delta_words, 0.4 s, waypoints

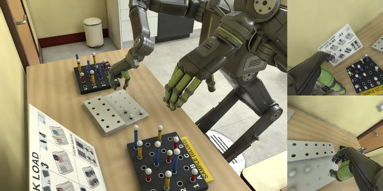R -103 579 808, 1 100 0, -99 1 13, 26, tips 15 26 124, 23 67 126, 7 67 125, -9 40 66, -21 40 59. L 110 318 419, 0 100 0, 93 0 38, 96, tips 15 12 123, 21 -106 124, 4 -106 125, -13 -107 122, -28 -104 102. Base. Camera 678, 0 61 79, 100 0 0

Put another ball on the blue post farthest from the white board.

R right 93 down 44 near 81 tipaway 0 close 1t500500500i500500500m500500500r500500500l500499500 L right 0 tipaway 0 B500500500
